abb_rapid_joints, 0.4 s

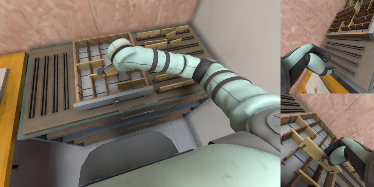R joints 58 29 -53 113 63 -120 112, 485 -33 147, 5 0 -100, 100 2 5, 1, tips 13 32 104, 19 45 105, 3 46 106. L joints 34 119 -45 123 119 -29 0, 403 391 227, 0 -1 -100, -90 43 0, 25, tips 13 -20 104, 18 -58 105, 3 -58 105. Torso joints 243. Base. Camera 124 -17 588, 42 -15 -89, -27 -96 4
T_ROB_R: MoveAbsJ [57.7,29.3,-53.2,112.7,62.7,-119.9,111.7], vmax, fine, tool0;
T_ROB_R: g_MoveTo 0.7;
T_ROB_R: Set_thumb [13.3,32.0,104.1];
T_ROB_R: Set_index [19.3,45.0,105.3];
T_ROB_R: Set_middle [3.5,45.7,105.6];
T_ROB_L: MoveAbsJ [33.6,119.1,-45.0,123.4,119.0,-29.0,-0.4], vmax, fine, tool0;
T_ROB_L: g_MoveTo 25.3;
T_ROB_L: Set_thumb [12.6,-20.1,104.0];
T_ROB_L: Set_index [17.9,-57.8,104.9];
T_ROB_L: Set_middle [3.1,-58.2,104.9];
Set_torso [242.8];
Set_base [0.0,0.0,0.0];

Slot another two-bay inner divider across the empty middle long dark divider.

T_ROB_R: MoveAbsJ [57.4,27.3,-54.7,110.6,59.9,-118.1,111.5], vmax, fine, tool0;
T_ROB_R: g_MoveTo 0.0;
T_ROB_R: Set_thumb [15.3,49.3,97.0];
T_ROB_R: Set_index [16.9,33.7,100.5];
T_ROB_R: Set_middle [4.2,39.3,102.3];
T_ROB_L: MoveAbsJ [33.6,119.0,-45.0,123.4,119.1,-29.0,-0.5], vmax, fine, tool0;
T_ROB_L: g_MoveTo 25.5;
T_ROB_L: Set_thumb [12.6,-20.3,104.1];
T_ROB_L: Set_index [18.3,-57.7,104.8];
T_ROB_L: Set_middle [2.6,-58.2,104.9];
Set_base [0.1,0.1,0.0];
